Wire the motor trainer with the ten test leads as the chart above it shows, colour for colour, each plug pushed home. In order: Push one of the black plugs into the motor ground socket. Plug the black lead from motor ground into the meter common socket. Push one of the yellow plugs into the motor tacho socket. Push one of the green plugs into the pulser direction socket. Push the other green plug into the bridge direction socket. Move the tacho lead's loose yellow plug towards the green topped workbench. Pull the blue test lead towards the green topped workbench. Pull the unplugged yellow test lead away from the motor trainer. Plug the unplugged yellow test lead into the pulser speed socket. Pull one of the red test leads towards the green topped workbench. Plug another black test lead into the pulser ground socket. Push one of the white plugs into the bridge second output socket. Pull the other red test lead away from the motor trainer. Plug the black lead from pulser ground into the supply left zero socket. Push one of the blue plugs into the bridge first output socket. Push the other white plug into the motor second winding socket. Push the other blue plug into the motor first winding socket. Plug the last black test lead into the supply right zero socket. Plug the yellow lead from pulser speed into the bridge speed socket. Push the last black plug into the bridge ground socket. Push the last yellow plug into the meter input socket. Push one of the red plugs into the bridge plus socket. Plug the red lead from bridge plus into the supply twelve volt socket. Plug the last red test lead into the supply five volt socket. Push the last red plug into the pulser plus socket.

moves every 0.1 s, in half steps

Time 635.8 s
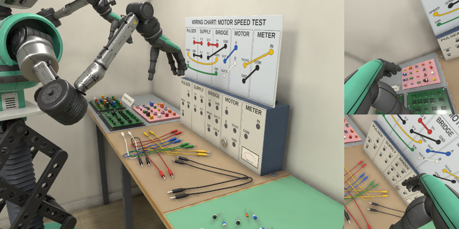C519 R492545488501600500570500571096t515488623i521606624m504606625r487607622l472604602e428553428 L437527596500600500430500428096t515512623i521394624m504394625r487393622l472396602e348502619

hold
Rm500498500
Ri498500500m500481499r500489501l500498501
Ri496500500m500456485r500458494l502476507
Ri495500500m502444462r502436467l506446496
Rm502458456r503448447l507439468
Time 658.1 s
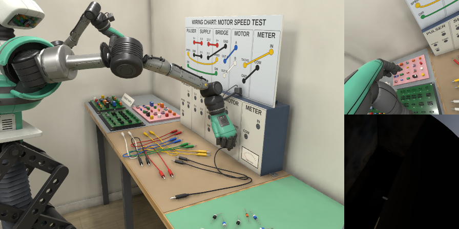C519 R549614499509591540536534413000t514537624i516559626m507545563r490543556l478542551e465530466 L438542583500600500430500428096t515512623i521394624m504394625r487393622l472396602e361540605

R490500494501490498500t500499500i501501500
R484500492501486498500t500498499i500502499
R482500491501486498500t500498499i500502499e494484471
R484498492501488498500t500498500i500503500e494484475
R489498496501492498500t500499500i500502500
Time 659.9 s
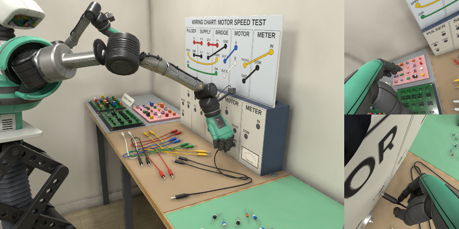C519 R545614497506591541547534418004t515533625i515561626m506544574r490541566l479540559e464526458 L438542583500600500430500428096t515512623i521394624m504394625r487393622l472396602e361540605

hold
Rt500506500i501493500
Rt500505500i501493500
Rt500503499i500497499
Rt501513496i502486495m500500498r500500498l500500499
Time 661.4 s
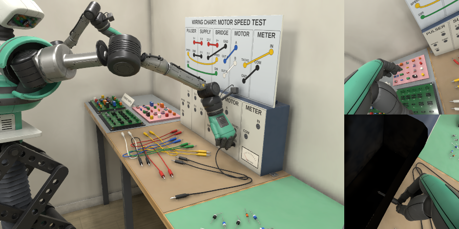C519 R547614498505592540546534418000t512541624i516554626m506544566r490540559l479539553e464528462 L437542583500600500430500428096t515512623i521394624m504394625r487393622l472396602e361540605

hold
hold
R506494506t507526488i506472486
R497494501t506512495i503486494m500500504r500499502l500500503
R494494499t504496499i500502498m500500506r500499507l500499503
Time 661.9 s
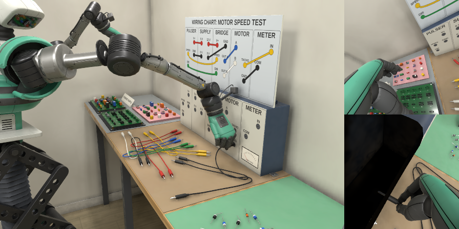C519 R547614498505591540546534418000t512542624i516555626m506544564r491541558l479540553e464527461 L438542583500600500430500428096t515512623i521394624m504394625r487393622l472396602e361540605

R493494496t503489500i499508499r500499506l500499507
R491490495t502488501i498509499m500500506
R487486490i499507500m500500505r500500502
R485482486t500497500i499503500m500499504r500500502
R484476484500498500500i500500501m500500502
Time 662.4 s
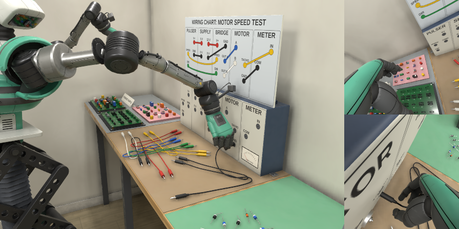C519 R545611496506591541547534418009t515530625i515564625m506544574r491540565l479539559e463525456 L438542583500600500430500428096t515512623i521394624m504394625r487393622l472396602e361540605

R478474482500492500500t500501500i500499500
R469478482500484500500
R468482483497472501500
R473488484496460500500
R478494478494450499500
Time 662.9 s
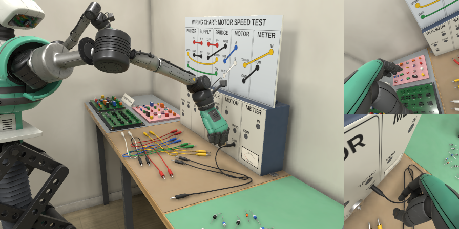C519 R538606491499592539561532428008t515531624i515563625m507544574r491540565l479539559e458523443 L438542583500600500430500428096t515512623i521394624m504394625r487393622l472396602e361540605

R481498473494444499500
R483500469495442497500
R483504469496442495500
R483504469496440495500
R483506469496440495500
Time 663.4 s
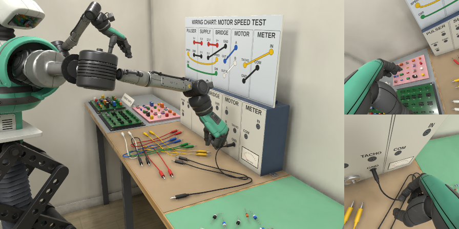C519 R533606483484594530590527465007t515531624i515563625m507544574r491540565l479539559e451535427 L438542583500600500430500428096t515512623i521394624m504394625r487393622l472396602e361540605

R483504469496440495500
R483504469497442493500
R483504466497442493500
R482504464497442493500
R482504464498442492500
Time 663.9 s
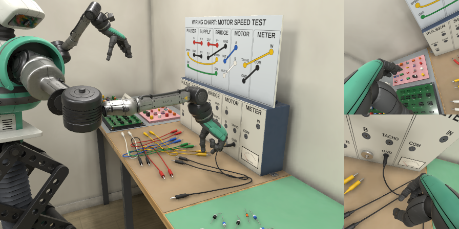C519 R529608474476596516597522513007t515531624i515563625m507544574r491540565l479539560e442556420 L438542583500600500430500428096t515512623i521394624m504394625r487393622l472396602e361540605

R483504466498440492500
R483504466500440493500e485516494
R483504466500440493500e489510496
R481504465502442492500e490510497
R481502465502442492500
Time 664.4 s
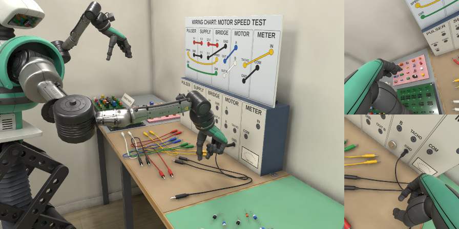C519 R525609465478597504579515560007t515531624i515563625m507544574r491540565l479539560e438561419 L438542583500600500430500428096t515512623i521394624m504394625r487393622l472396602e361540605

R481504465503442495500
R483504466504440493500
R481504465504440493500
R481504465504440493500
R481504465505442496500
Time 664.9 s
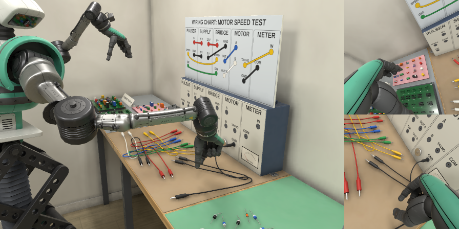C519 R520610456483599497544510589007t515531624i515563625m507544574r491540565l479539560e439562420 L438542583500600500430500428096t515512623i521394624m504394625r487393622l472396602e361540605

R481504465505442496500
R481504465505442496500
R481504465507440497500
R483504466507442497500e526474518
R483504469507446497500e528476519
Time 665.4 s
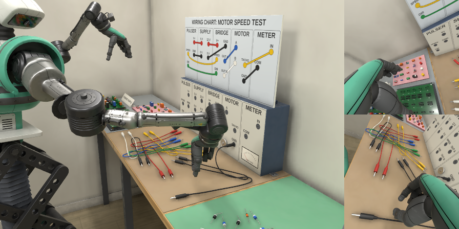C519 R516612446489599495490504599007t515531624i515563625m507544574r491540565l479539560e445558424 L438542583500600500430500428096t515512623i521394624m504394625r487393622l472396602e361540605

R484504472505452499500
R487506476504460500500
R491520480502474501500
R492536486502488501500
R495530492500496500500
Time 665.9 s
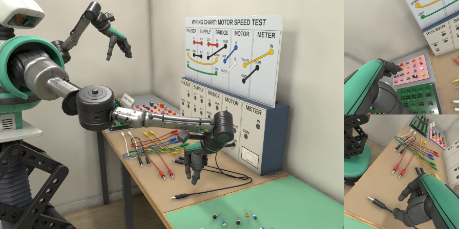C519 R513615440491599495462501592007t515531624i515563625m507544574r491540565l479539559e449557429 L438542583500600500430500428096t515512623i521394624m504394625r487393622l472396602e361540605

hold
hold
hold
R486508492500506500500
R473518484500510500500e465508461
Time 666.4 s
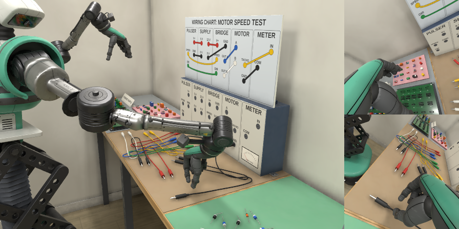C519 R512618440491600495461501592007t515531624i515563625m507544574r491540565l479539560e448558428 L438542583500600500430500428096t515512623i521394624m504394625r487393622l472396602e361540605

R469526482500510500500e469510463
R479530488500508500500e477510479
R490532497
R497528501
R500516500
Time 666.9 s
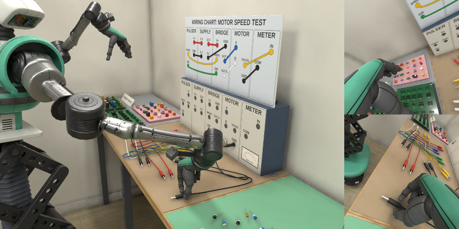C519 R507625437491599496467501594007t515531624i515563625m507544574r491540565l479539560e444561424 L438542583500600500430500428096t515512623i521394624m504394625r487393622l472396602e361540605

R500506500
Rt499500500
hold
Rt499501500
Rt499505500i500496500
R498502499
